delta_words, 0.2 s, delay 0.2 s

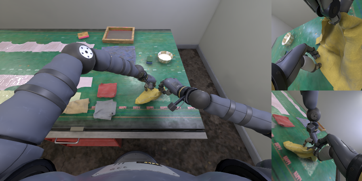R 149 507 356, -17 93 32, -43 -37 82, 0, tips 17 40 123, 25 55 125, 6 54 125, -11 43 56, -22 42 51. L 91 629 454, -8 100 -5, -85 -9 -52, 20, tips 15 -29 125, 24 -64 125, 6 -65 125, -10 -40 66, -21 -39 59. Base. Head 0 55. Camera 1499, 0 82 57, 100 0 0

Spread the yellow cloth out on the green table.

R right 0t501517493i497490496m500491496r500500500l500500500 L left 1 down 2 tipaway 1 open 1t500500500i500500500m500500500r500500500l501500499 B500500500
